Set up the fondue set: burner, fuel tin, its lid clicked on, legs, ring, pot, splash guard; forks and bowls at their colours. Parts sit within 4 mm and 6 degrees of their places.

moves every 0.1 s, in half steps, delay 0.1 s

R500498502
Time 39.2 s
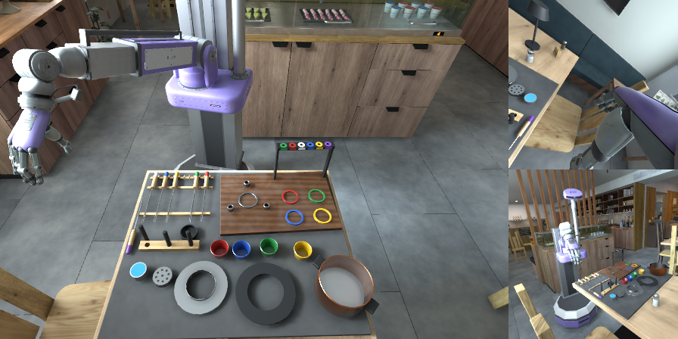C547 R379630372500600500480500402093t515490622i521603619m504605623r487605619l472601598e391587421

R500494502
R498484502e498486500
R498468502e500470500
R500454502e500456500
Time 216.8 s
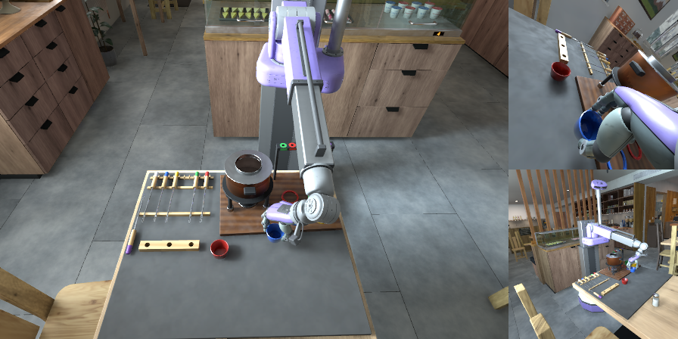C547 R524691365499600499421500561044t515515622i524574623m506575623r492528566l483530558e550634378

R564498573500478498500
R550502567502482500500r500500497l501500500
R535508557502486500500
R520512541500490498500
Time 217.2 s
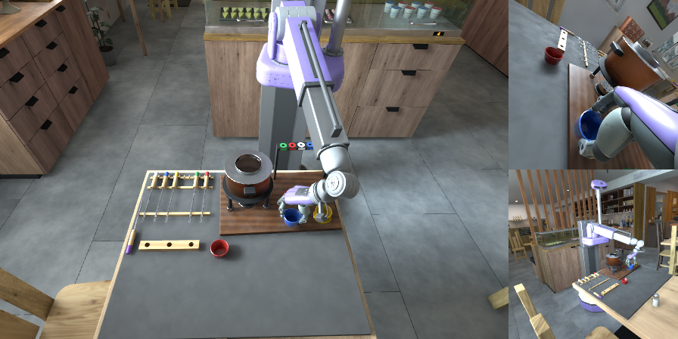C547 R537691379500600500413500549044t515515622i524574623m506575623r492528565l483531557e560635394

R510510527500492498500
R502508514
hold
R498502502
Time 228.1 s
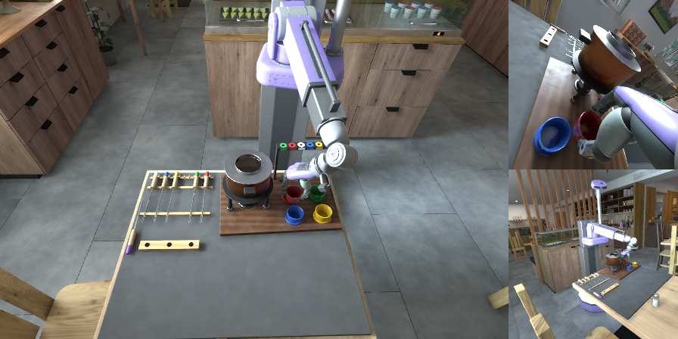C547 R538687400500600499411501545045t515515622i524575623m507574623r492528565l484531557e560630415

R499534536
R499528518
R497516509502498500500
R499506504
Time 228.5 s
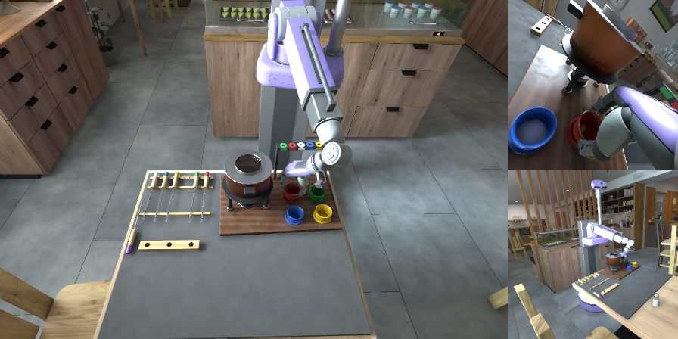C547 R538693405500600499410500545045t515515622i524575623m507574623r492528565l484531557e560635420

hold
R498500500
hold
Rt503521496r500501498
hold
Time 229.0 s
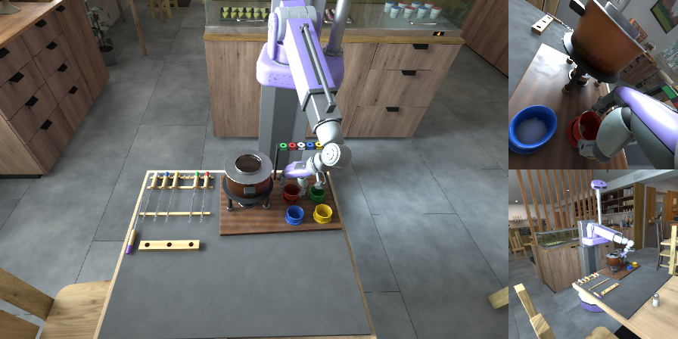C547 R538694405500600500410500544045t515515622i524575623m507574623r492528565l484531557e560635420

hold
R496502501
R496508499500502502500
R496512499
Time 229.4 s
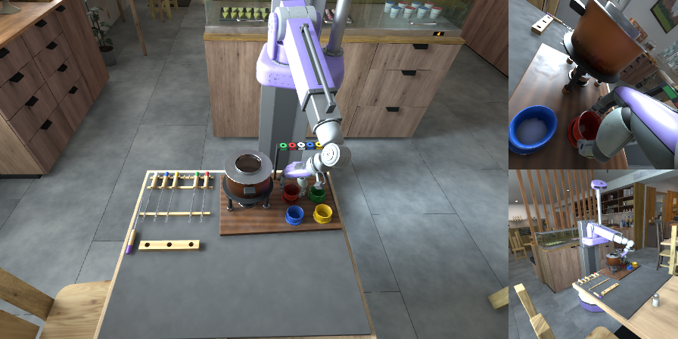C547 R537695405500600500411500545045t516515622i524575623m507574623r493529564l483531557e560636420

R498512500
R498510500
R498506500
R498504500
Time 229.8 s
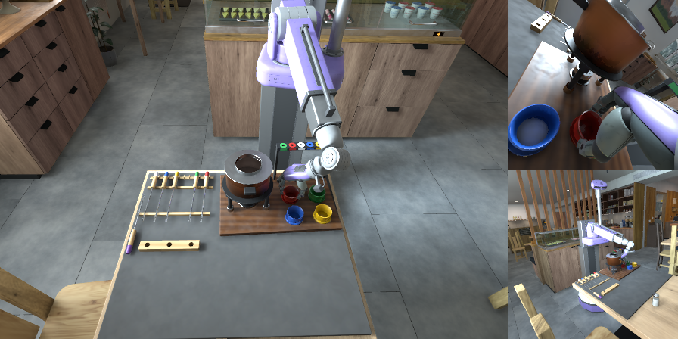C547 R537697405499600500411499545045t516515622i524575623m507574623r493529564l483531557e560638419

hold
hold
Rt502516497i499493499m499493498
Rt501505500i500497500m500498500r500500499
Rt500499500i500501500m500501500r500500501
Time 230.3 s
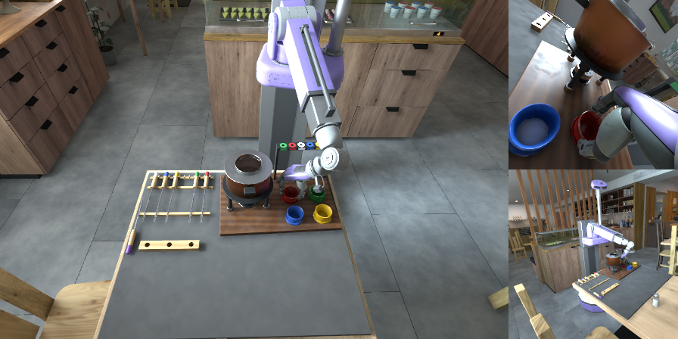C547 R537697405499600500411499545045t515514622i524575623m506574623r493529564l483531557e560638419

Rr499500500
Ri500501500m500501500r500500499
Rt500499500i500501500r500500499
Rt500497500i500503500m500503500
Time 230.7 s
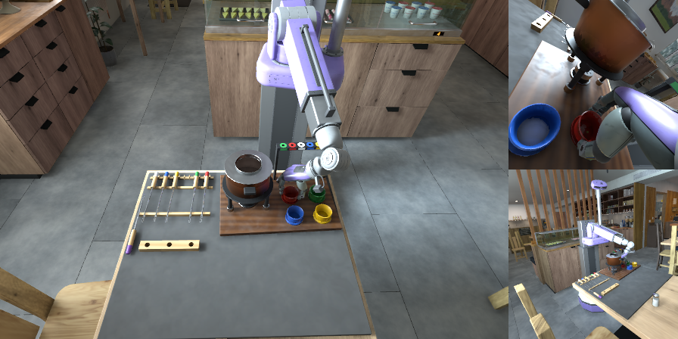C547 R537697405499600500411499545049t515513622i524577623m506576623r493529565l483531557e560638419

Rt500493500i500508500m500509500r500500503l500500502
Rt500493500i500510500m500510500r499501507l499500505
Rt500497500i500507500r499501505l499501510
Rt500501500m500503500r499502508l499501507
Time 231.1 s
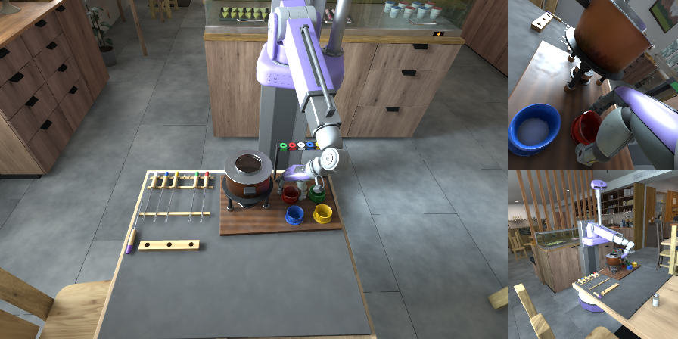C547 R537697405499600500411499545065t515506622i524587623m507586623r492529571l483531562e560638419

Rr499502507l500501505
Rt500502500i500499500r500501504
Rr500501503l500501505
hold
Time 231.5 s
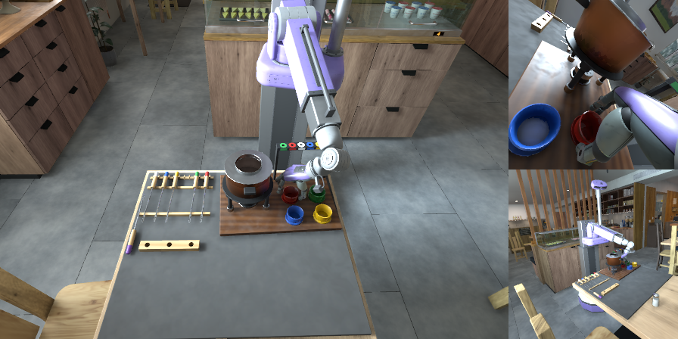C547 R537697405499600500411499545063t515508622i524586623m507586623r492531577l482532567e560638419

hold
R498490502
R498480502
R498464502
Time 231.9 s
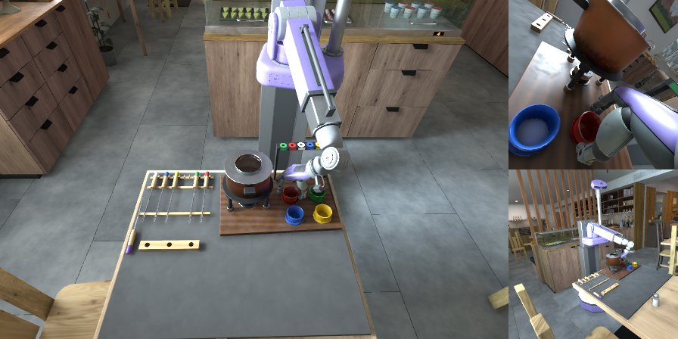C547 R537695405499600500411499545063t515509622i524586623m507586623r491532579l482532570e560637419

R498448500
R498424500
R498406500
R498396502
